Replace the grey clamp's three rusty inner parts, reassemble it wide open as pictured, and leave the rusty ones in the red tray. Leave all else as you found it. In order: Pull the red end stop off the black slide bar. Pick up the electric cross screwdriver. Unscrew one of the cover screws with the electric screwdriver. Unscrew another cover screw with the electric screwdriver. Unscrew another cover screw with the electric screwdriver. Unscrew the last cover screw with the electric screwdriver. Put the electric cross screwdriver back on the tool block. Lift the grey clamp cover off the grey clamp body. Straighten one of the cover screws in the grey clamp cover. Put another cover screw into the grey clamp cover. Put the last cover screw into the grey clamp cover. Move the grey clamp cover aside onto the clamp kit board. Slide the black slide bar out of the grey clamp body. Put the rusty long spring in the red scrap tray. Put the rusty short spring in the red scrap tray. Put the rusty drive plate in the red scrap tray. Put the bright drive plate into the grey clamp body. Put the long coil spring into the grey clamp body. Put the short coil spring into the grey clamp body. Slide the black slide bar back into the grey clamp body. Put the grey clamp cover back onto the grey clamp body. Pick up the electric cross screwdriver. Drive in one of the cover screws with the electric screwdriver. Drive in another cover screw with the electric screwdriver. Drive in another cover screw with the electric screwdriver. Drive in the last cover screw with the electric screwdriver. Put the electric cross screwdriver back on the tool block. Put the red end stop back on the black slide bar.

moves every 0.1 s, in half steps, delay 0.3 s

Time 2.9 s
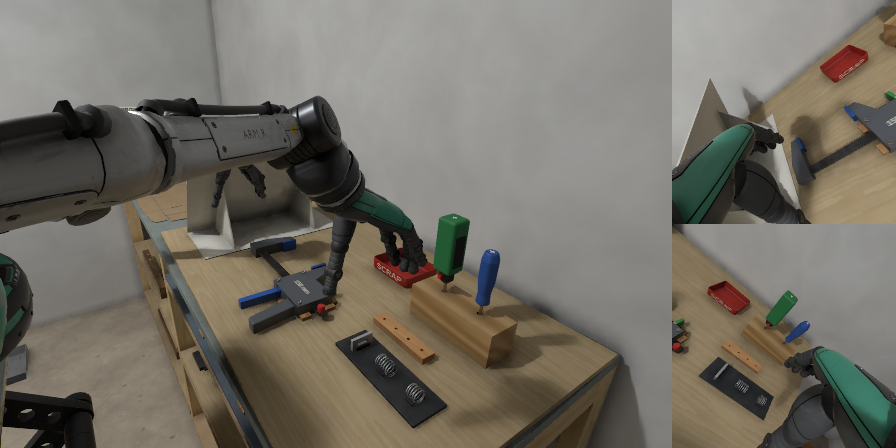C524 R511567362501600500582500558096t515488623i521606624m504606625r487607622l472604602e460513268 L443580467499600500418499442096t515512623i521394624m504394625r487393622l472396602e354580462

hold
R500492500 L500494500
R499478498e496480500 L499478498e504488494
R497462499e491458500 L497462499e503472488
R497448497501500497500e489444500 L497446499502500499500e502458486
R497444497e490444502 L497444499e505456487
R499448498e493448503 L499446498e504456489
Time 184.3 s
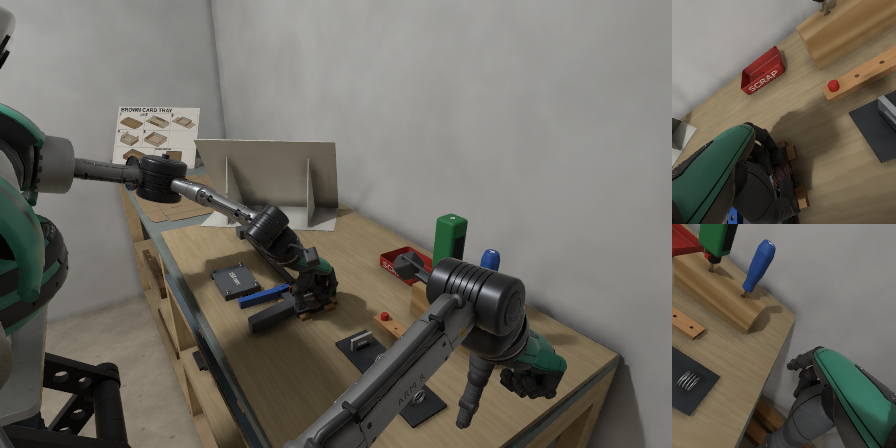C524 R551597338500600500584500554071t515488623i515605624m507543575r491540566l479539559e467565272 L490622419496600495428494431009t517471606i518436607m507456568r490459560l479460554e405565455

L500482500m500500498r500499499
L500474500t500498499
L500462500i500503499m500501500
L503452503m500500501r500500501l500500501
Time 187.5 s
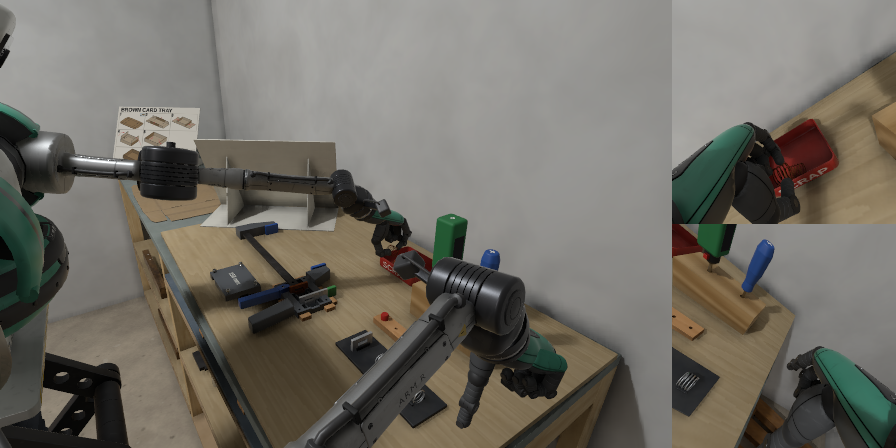C524 R551597337500600500585500553071t515488623i515605624m507543575r491540566l479539559e468566271 L535610454514599502419513443009t518471607i518437608m507456567r490458560l479460554e427551418

L498500501
hold
hold
L500498500
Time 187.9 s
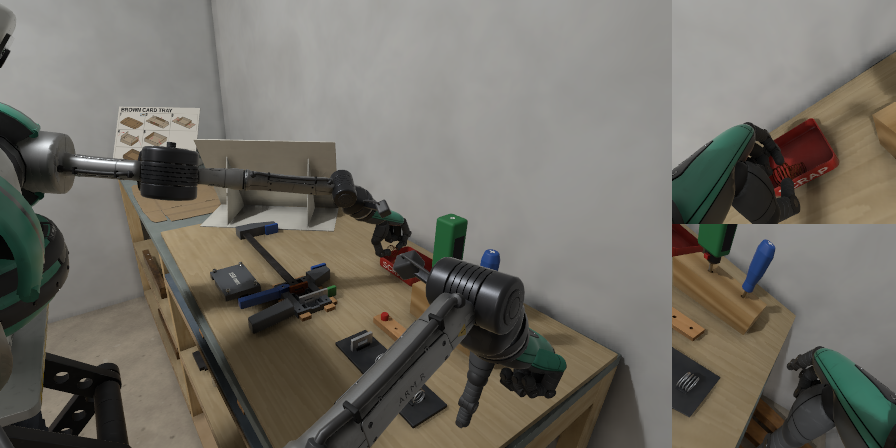C524 R551597338500600500585500553071t515488623i515605624m507543575r491540566l479539559e468566272 L535610454514599502419513443009t518471607i518437608m507456567r490458560l479460554e427551418

hold
hold
hold
hold
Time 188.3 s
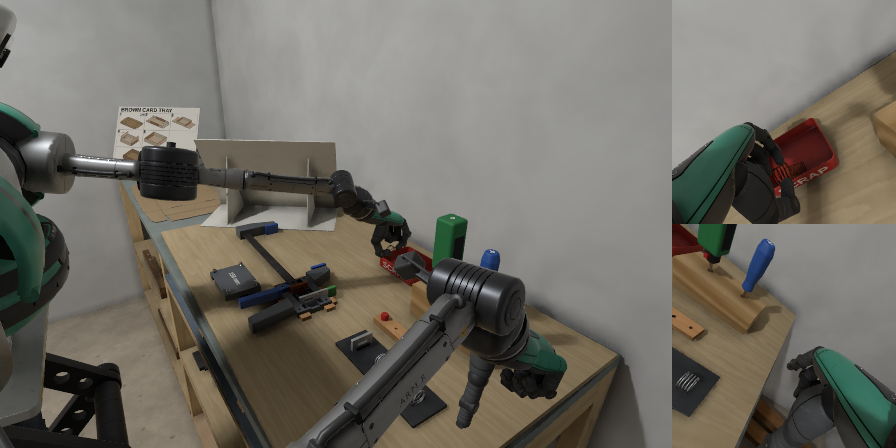C524 R551597338500600500585500553071t515488623i515605624m507543575r491540566l479539559e468566271 L535610454514599502419513443009t518471607i518437608m507456567r490458560l479460554e427551418

L502498499
L504498498
L503498497500502500500
L503498497499504498500e493510534
L501496493e486512552
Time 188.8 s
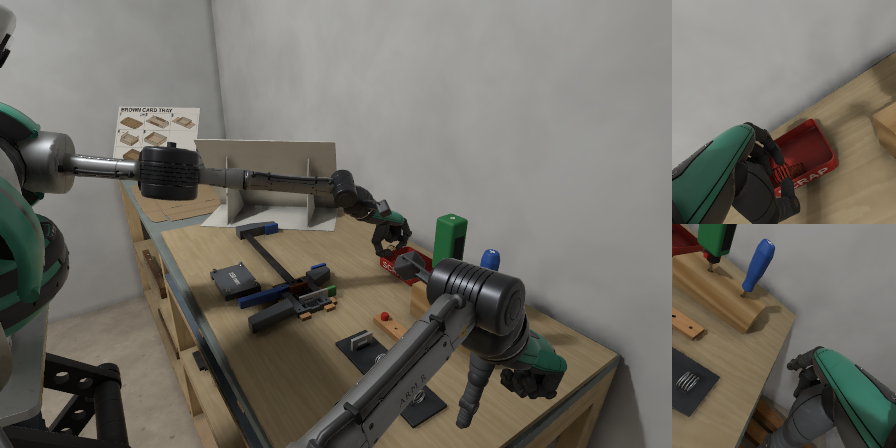C524 R551597338500600500585500553071t515488623i515605624m507543575r491540566l479539559e468566271 L535610454514599502419513443009t518471607i518437608m507456567r490458560l479460554e427551419

L496494495499502498500e482516563
L490498493e478516558
L486496493499502498500e476516559
L481494491501504497500e471516559
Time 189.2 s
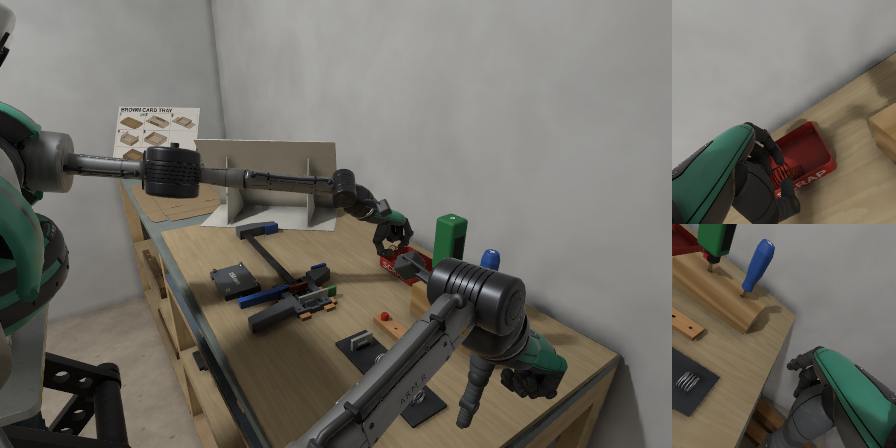C524 R551597338500600500585500553071t515488623i515605624m507543575r491540566l479539559e468565271 L535609453515599502418513444009t518471607i518437608m507456567r490458560l479460554e425553427

L475492489503502497500
L471494489501502497500t500497499
L471496489501502497500
L474496492t501496499i501505498m500500499r500500499l500500499
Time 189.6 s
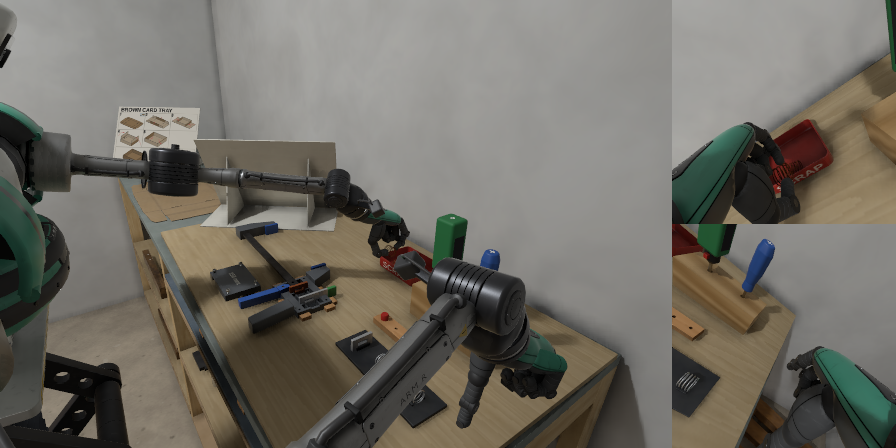C524 R551597338500600500585500553071t515488623i515605624m507543575r491540566l479539559e468566271 L532608451516599503418515445009t518471607i518437608m507456567r490458560l479460554e419556439

L480496494501500497500r500500498
L487496495i501504498m500500498l500499499
L492498497t499497499i500503499m500500499
Lm500500501r500500501l500500501
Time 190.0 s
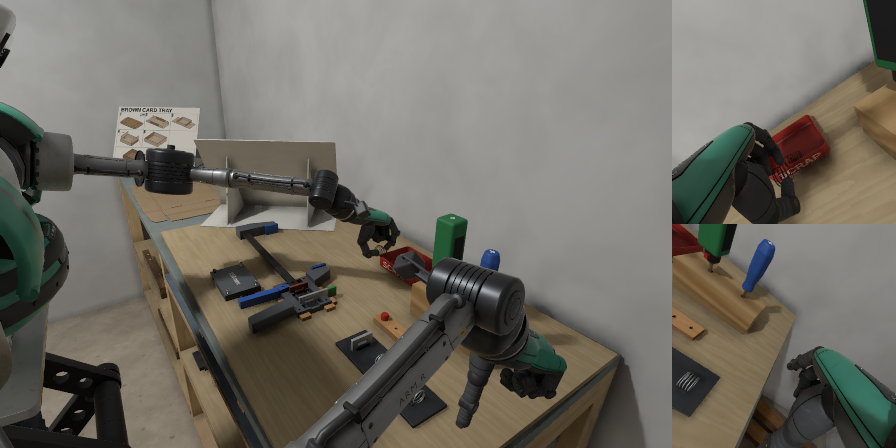C524 R551597338500600500585500553071t515488623i515605624m507543575r491540566l479539559e468566271 L527608449518598504418517446009t519471607i518437608m507456567r490458560l479460554e413559449

hold
Lm500500502
hold
R499498503 L499498503
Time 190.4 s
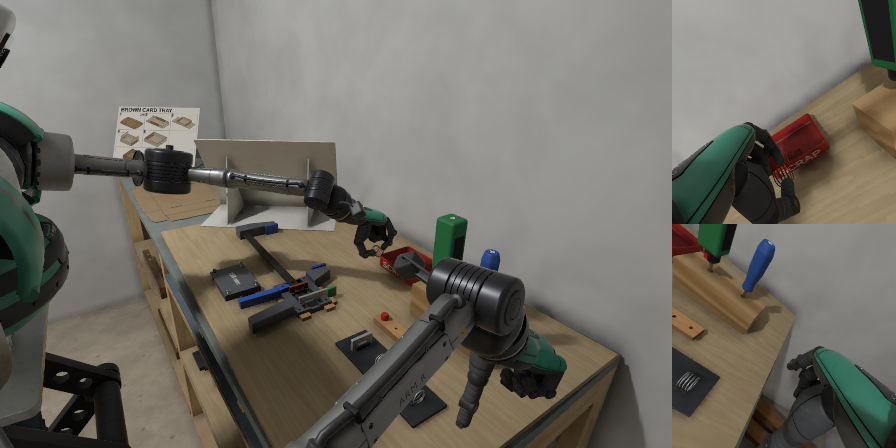C524 R551597338500600500585500553071t515488623i515605624m507543575r491540566l479539559e468566272 L525607449519598504418518446009t518471607i518437608m507456566r490458559l478459554e412559451

R497498508 L494498507 B500498498
R495500513500498500500 L489500514 B501497497
R493500518 L486500517500498500500 B501495495
R492500526500498500500 L482500523500496500500 B501493493
R489498534500496500500 L476500530500496500500 B502491492
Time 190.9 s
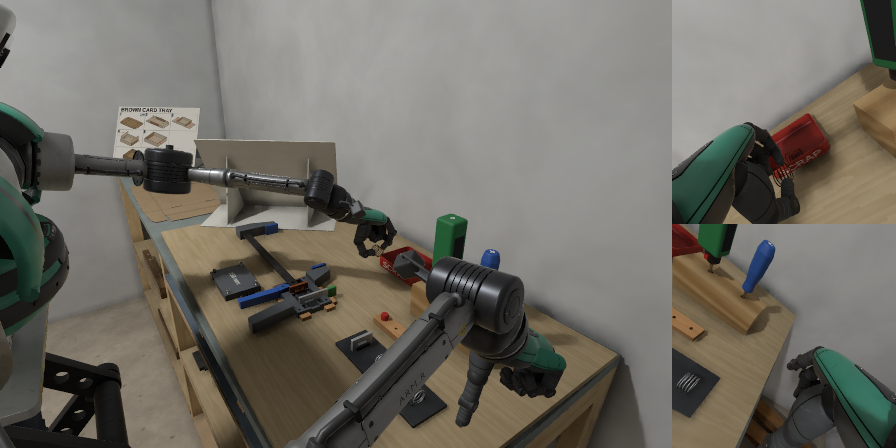C524 R551597338500600500585500553071t515488623i515605624m507543575r491540566l479539559e468566271 L525607449519598504418518446009t518471607i518437608m507456568r490458560l478460554e412559451

R488498536500496500500 L473498532500496500500 B503490491
R486500543500496500500 L469500538500496500500 B502489489
R484500549500494500500 L465500544500496500500 B502487487
R480498553500494500500 L462498548500494500500 B503486487
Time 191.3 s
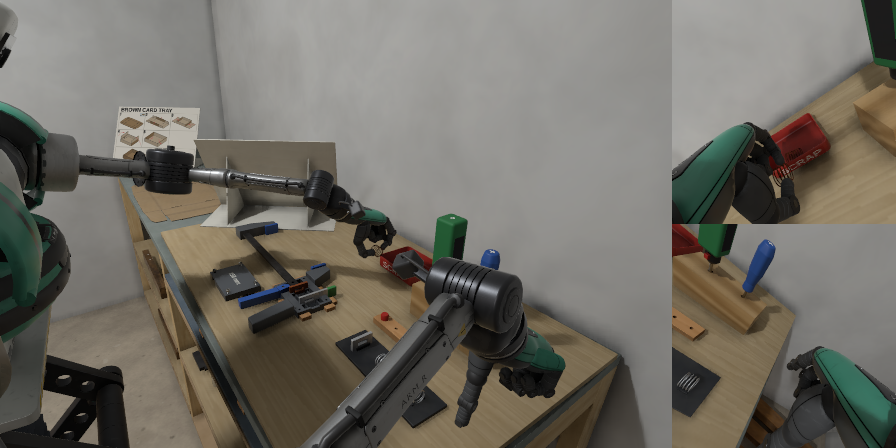C524 R551597338500600500585500553071t515488623i515605624m507543575r491540566l479539559e469567270 L525607449519598504418518446009t518471607i518437608m507456568r490458560l478460554e411560453

R481498555502494499500 L460498548500494500500e463494536 B503485486
R482500558500494500500 L459502551501494502500 B503485485
R481498561500494500500 L456500554501494502500 B503484484
R479498562500494500500 L455500555498494501500 B504483484
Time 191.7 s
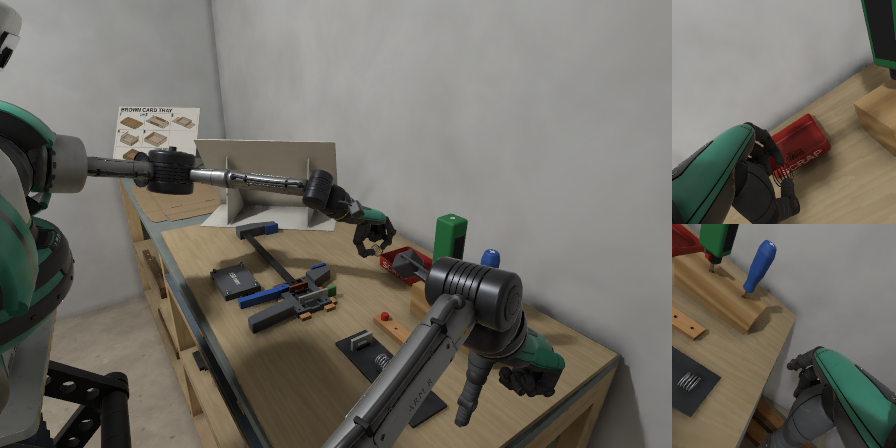C524 R551597338500600500585500553071t515488623i515605624m507543575r491540566l479539559e472570268 L525607449520598504418519446009t518471607i518437608m507456568r490458560l478460554e412561455

R477500561500494500500 L453500556498494501500 B503483484
R479500560502494499500 L455498555500494500500 B503484484
R479498560502494499500 L456498554500494500500 B503484485
R479496560500494500500 L456498553500494500500e458490528 B504484485
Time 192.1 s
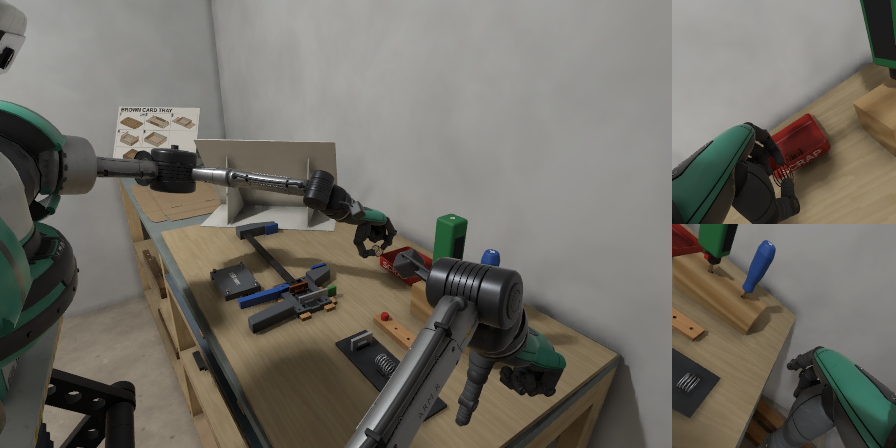C524 R551597338500600500585501553071t515488623i515605624m507543575r491540566l479539559e476573266 L525607449519598504418518446009t518471607i518437608m507456568r490458560l478460554e412560456

R481498556500494500500 L459500551500494500500 B503485486
R482500552500494500500 L464500547500494500500 B503486486
R483498549500494500500 L465500544 B503487487
R483498545 L467498539501496502500 B502488488
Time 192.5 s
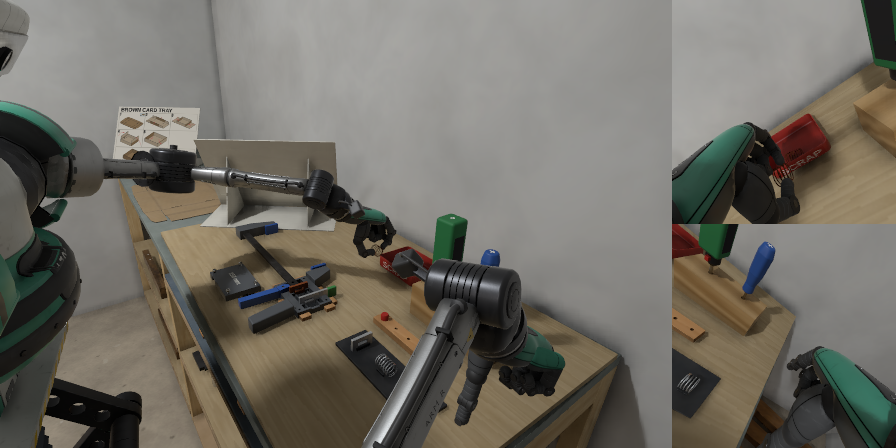C524 R551597338500600500585500553071t515488623i515605624m507543575r491540566l479539559e479576263 L525607449519598504418518446009t518471607i518437608m507456568r490458560l478460554e412560456

R487500539500496500500 L470500535501496502500 B502489490
R489498534 L474500531500496500500 B502491491
R491498528500496500500 L479498527 B502492493
R493500523 L485500520498498501500 B501494494
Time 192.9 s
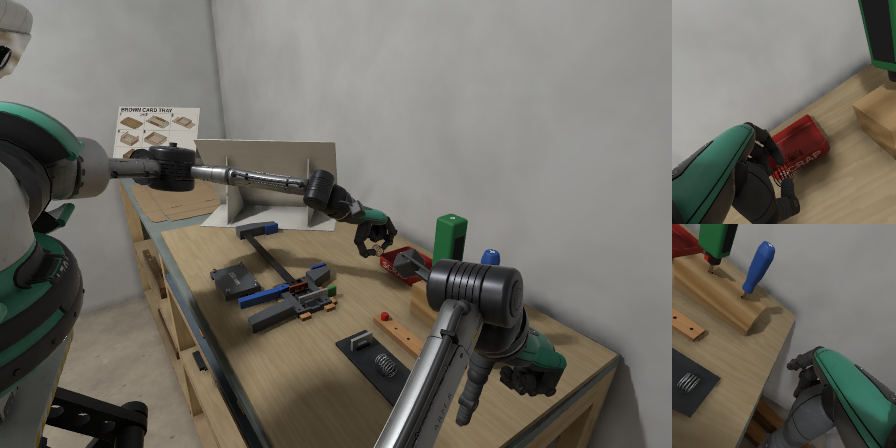C524 R551597338499600500585501553071t515488623i515605624m507543575r491540566l479539559e482577262 L525607449519598504418518447009t518471607i518437608m507456568r490458560l478460554e412559455

R494498516 L489498514 B501496496
L494498507500498500500
R497498503
L498500501
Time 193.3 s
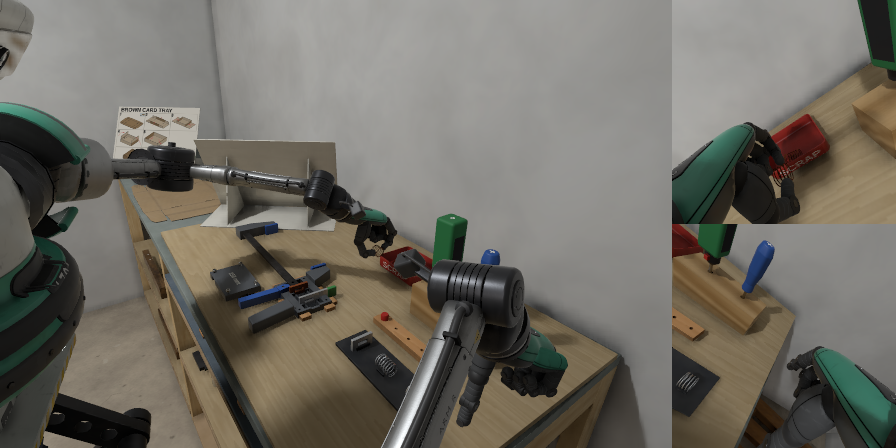C524 R551597338499600500585501553071t515488623i515605624m507543575r491540566l479539559e483578261 L525607449519598504417518446009t518471607i518437608m507456568r490458560l478460554e412558453

hold
hold
hold
L519500504
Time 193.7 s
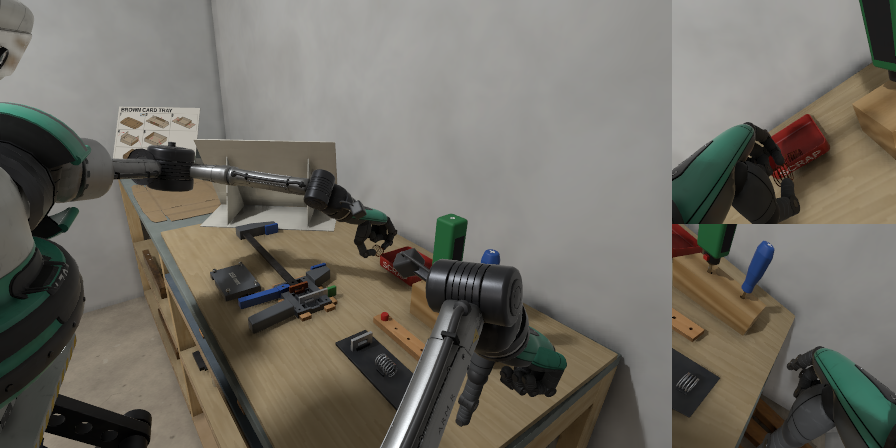C524 R551597338499600500585501553071t515488623i515605624m507543575r491540566l479539559e484578261 L525607449519598504418518446009t518471607i518437608m507456568r490458560l478460554e412558453

L540500511
L559502515
L568502516
L571502517t501497498
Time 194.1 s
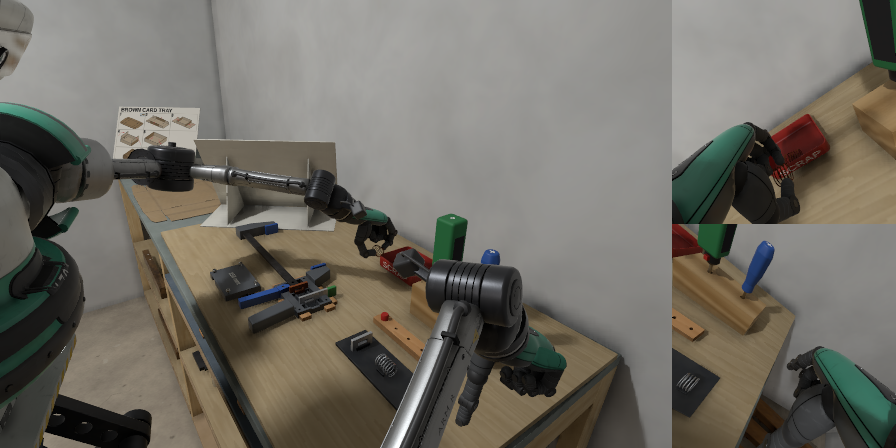C524 R551597338499600500585501553071t515488623i515605624m507543575r491540566l479539559e484578261 L526607449519598504418518446009t518471607i518437608m507456568r490458560l478460554e413558453

L569502517t501496498
L565508517i501504498m500500499
L558518513m500500498r500500499l501500499
L540530511t500495498r500500498
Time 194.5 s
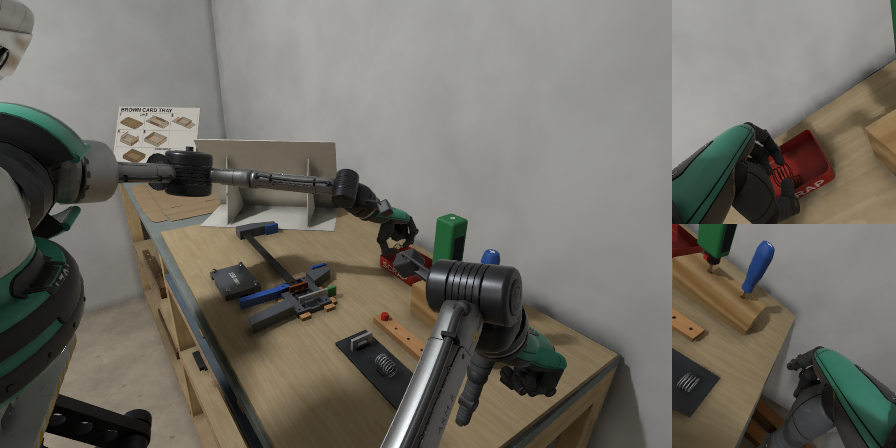C524 R551597338499600500585501553071t515488623i515605624m507543575r491540566l479539559e484578261 L540608452518598503418517446009t518471607i518437608m507456568r490458560l478460554e425559446

L522540505m500500498l500499498
L506548504
L501548502
L498546501t500497498i500503498
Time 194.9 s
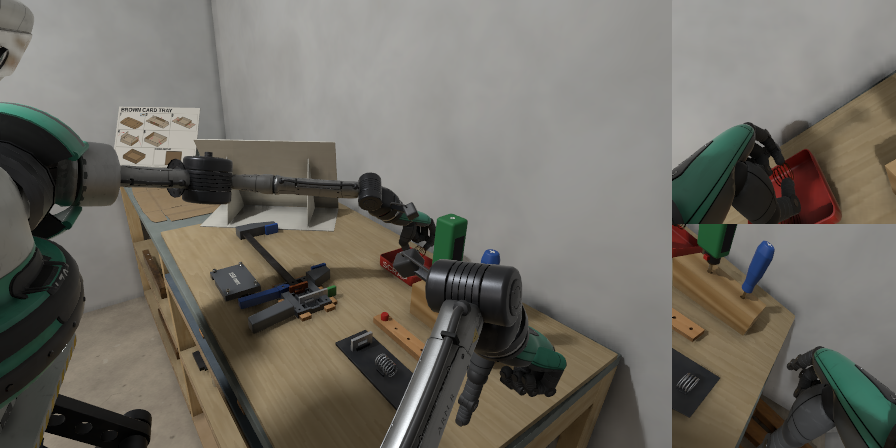C524 R551597338499600500585501553071t515488623i515605624m507543575r491540566l479539559e484578261 L552612455518598503417517446009t519471607i518437608m507456566r490458559l479460554e438560435

L500538500t500497499m500500501r500500501l501501501
L501522497m500500502r500500502l501501502
hold
Lm500500502
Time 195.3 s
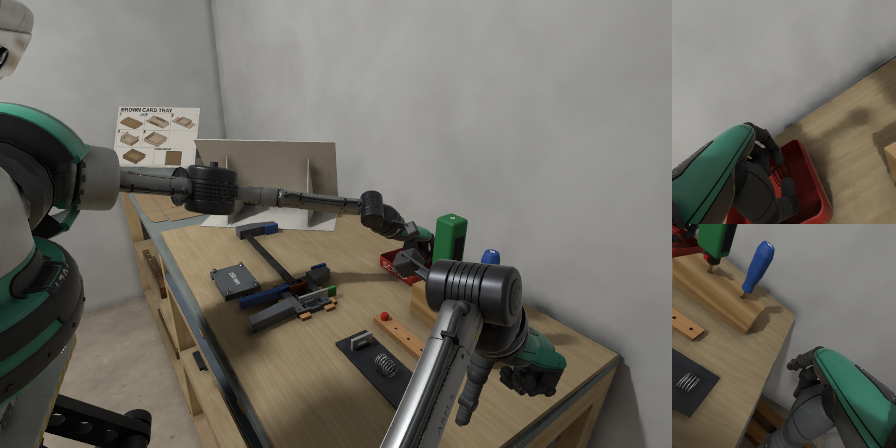C524 R551597338499600500585501553071t515488623i515605624m507543575r491540566l479539559e484578261 L553622456519598503418518446009t519471607i518437608m507456565r490458558l478459552e440563431

hold
Lt500498499i500503499
Lt500499500i500501500m500500499
Lt500501500i500499500
Lt500502500
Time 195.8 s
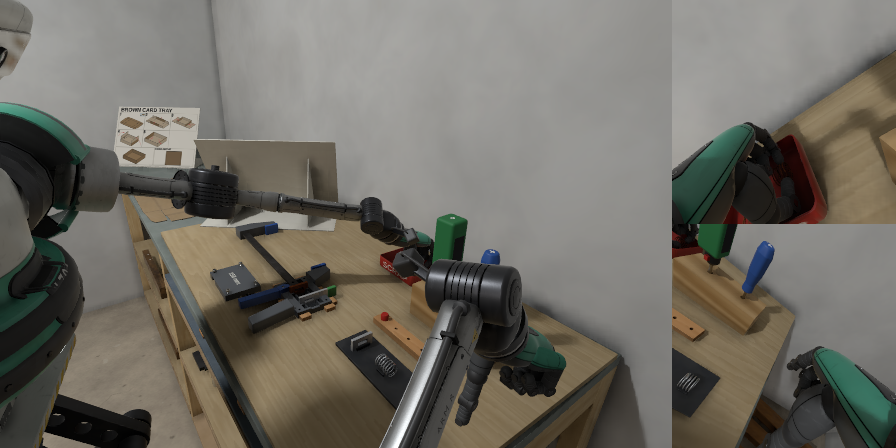C524 R551597338499600500585501553071t515488623i515605624m507543575r491540566l479539559e484578261 L553624456519598504418518446009t519471607i518436607m507456568r490458560l479460554e441564430

Lt500503500i500498500
Lt500503500i500497500
Lt499505501i499495501
Li499494501
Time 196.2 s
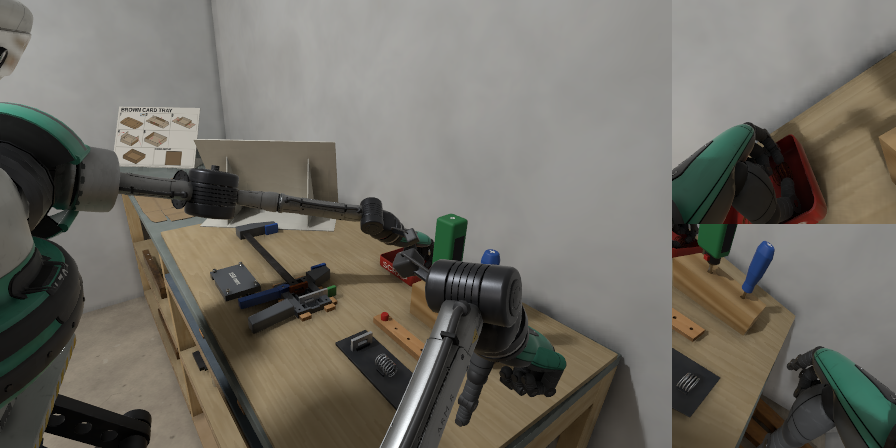C524 R551597338499600500585501553071t515488623i515605624m507543575r491540566l479539559e484578261 L553624456519598504418518446010t519471606i518436607m507456567r490458560l479460554e441564430

Lt499505501i499493501
Lt500506500i499493501
Li499492502
Lt500507501
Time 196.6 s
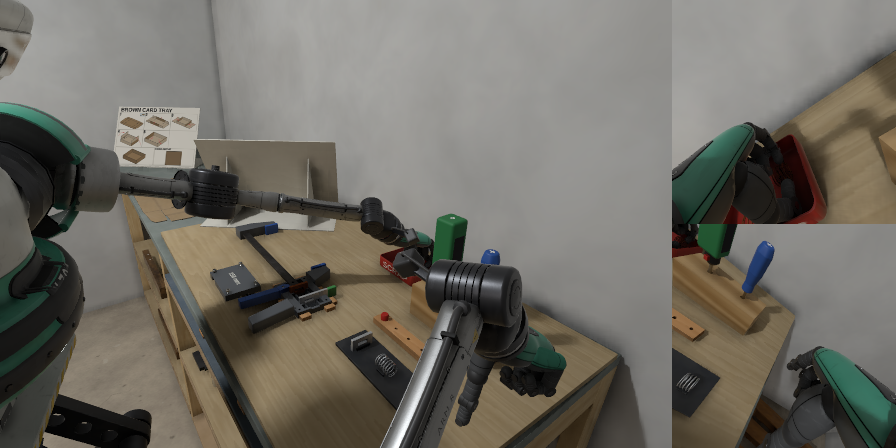C524 R551597338499600500585501553071t515488623i515605624m507543575r491540566l479539559e484578261 L553624455519598504418518446011t518473606i518436606m507456567r490458560l479460554e441564430

L498500501t499507501i498491503
L498482501i498490503e497486512
L498458501t499508501i498490503
L496438500i498491502
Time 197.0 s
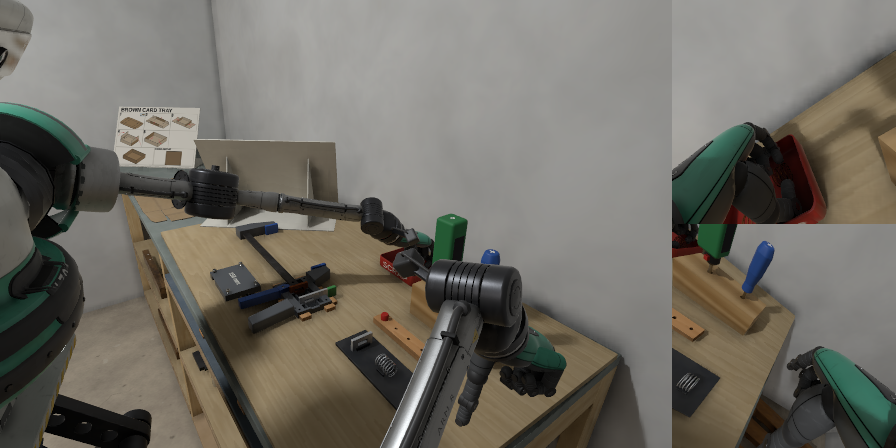C524 R551597338499600500585501553071t515488623i515605624m507543575r491540566l479539559e484578261 L553624455519598504418518446012t519473606i518435606m507456567r490458560l479460554e441564430

L488436492t499500500i500499499m500500508r500502506l500501505
L465450481497498503500t499493498i501509497m500501506r500501505l500501504
L440468468497494508500t499498499i500503499m500500506r500501505l500501504
L418486462496492511500t500497499i500503499m500500501
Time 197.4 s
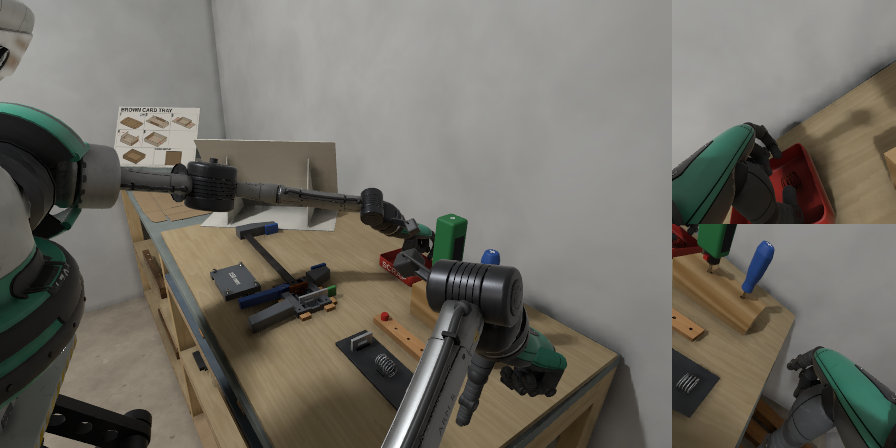C524 R551597338499600500585501553071t515488623i515605624m507543575r491540566l479539559e484578261 L553617455519598504418518446024t518480607i516425609m507456567r490458560l479460554e439561434

L408496460496494511500t501494499i501504498r499500500l501500500e429496551
L400502463496498511500t500497500i500502499r500500499e429494547
L399502466498500510500t499505501i499495501r500500499l500499500e429490542
L398502473498502510500t499511502i499490502m500500501r500500501l500500501
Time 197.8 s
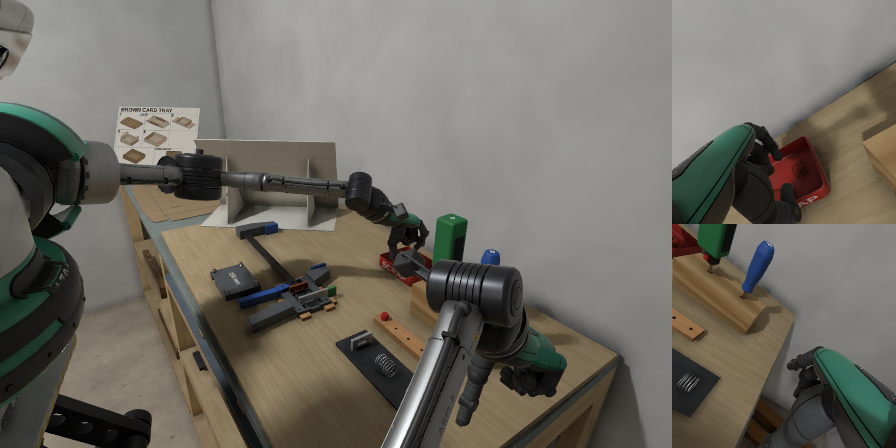C524 R551597338499600500585501553071t515488623i515605624m507543575r491540566l479539559e484578261 L541609450515599503419514443018t517476606i517430607m507457574r490460566l479461559e429559444

L397504476498504510500t499510501i499491501
L396504478497506508500
L396502478497506508500
L397504480498504510500
